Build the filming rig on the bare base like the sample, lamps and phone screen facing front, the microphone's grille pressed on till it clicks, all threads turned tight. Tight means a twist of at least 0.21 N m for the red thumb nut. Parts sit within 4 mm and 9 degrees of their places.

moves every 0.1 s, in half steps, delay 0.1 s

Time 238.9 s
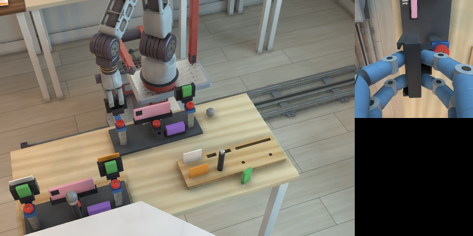C548 R442777526503600500530499405012t518485646i518514646m482515646r482486646e478669601

R500506500
hold
hold
hold
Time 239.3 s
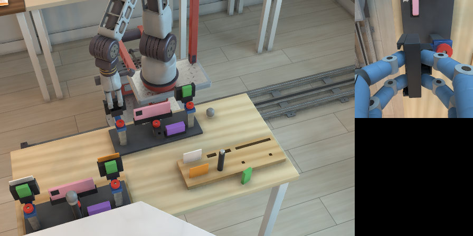C548 R442778526502600500530500405012t518486646i518514646m482515646r482486646e478669600

hold
R498502499501500498500
R498506499
R500508500
R502510501
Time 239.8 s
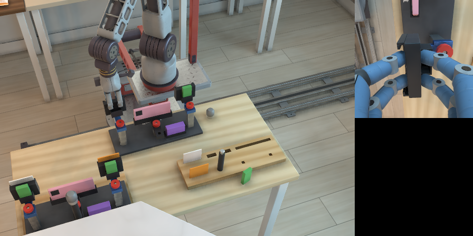C548 R442779526503600501530500405012t518486646i518514646m482515646r482486646e477669599

R500510500
R500512500
R500510500
R500510500
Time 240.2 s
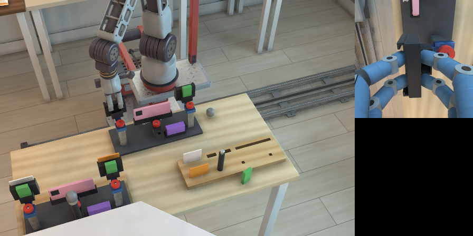C548 R442782526503600501530500405012t518486646i518514646m482515646r482486646e477669598

R500510500
R500508500
R500504500
hold
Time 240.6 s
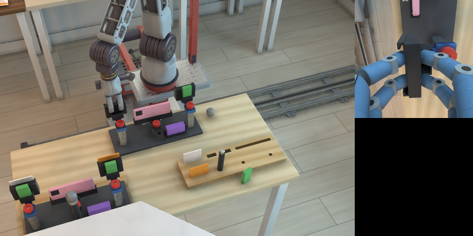C548 R442783526503600501530500405012t518486646i518514646m482515646r482486646e476669597

hold
R500502500t500507497i500489496m500489496r500511496
Rt500501500i500499500m500499500r500501500
Rt500499500i500501500m500501500r500499500
hold
Rt500499499i500500499m500500499r500500499
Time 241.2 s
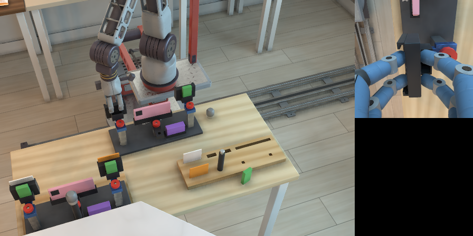C548 R442783526503600501530500405017t518483646i518516646m482517646r482484647e476669597

Ri500501500m500501500r500499500
Rt500496500i500504500m500504500r500496500
hold
Ri500504500r500496500
hold
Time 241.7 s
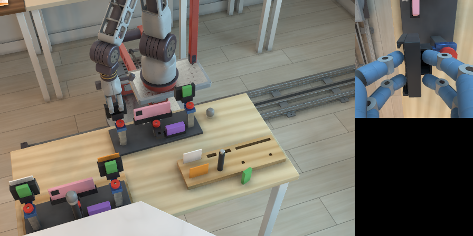C548 R442783526503600501530500405024t518480646i518520646m482520646r482480647e476670597

R500498500m500501500
R500482500i500501500r500499500
R500462500
R505450497
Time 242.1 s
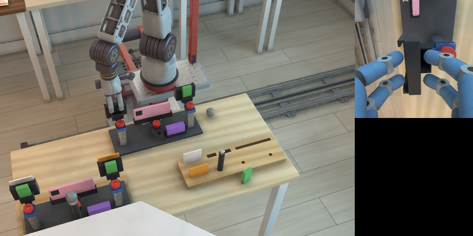C548 R442781526503600501530500405026t518479646i518521646m482521646r482479647e476669598

R515454494500498500500t500499500
R543466478500494500500
R576480463500488500500
R604494447500482500500
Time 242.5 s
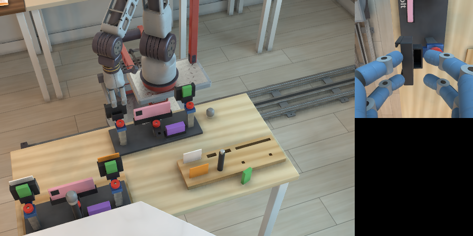C548 R447773523502600501533500406027t518479646i518521646m482521646r482479647e479669602

R617502440498478499500
R625508436498476499500
R625512436498474499500
R626514435498470499500
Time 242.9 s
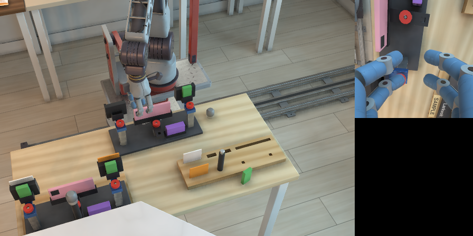C548 R474774510501600501549500413027t518478646i518521646m482521646r482479647e480670595

R626514435498468499500
R625514436498468499500
R625516436498468499500
R625516436498466499500
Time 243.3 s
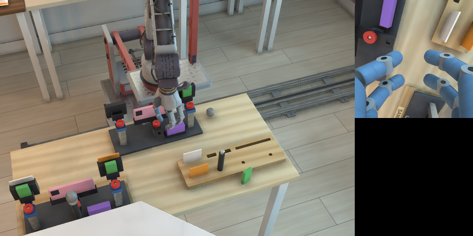C548 R499776497501600501567500426027t518478646i518521646m482521646r482479647e486672581

R628516436498466499500
R625514436498466499500
R626516435498468499500
R625516436498470499500
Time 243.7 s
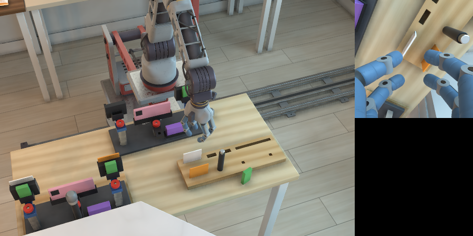C548 R524779484500600500582500443027t518478646i518521646m482521646r482479647e496678566

R625522436500472500500
R621528438500474500500
R617538440500476500500
R598546451498480499500
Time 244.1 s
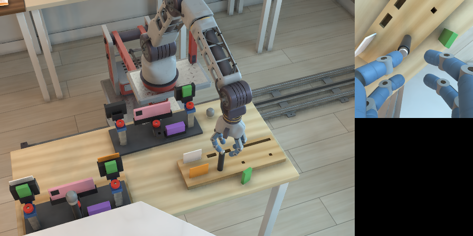C548 R548785471500600501591501459027t518478646i518521646m482521646r482479647e510690551

R577556462498484499500
R544552477498490499500
R523542487498494499500
R505522497
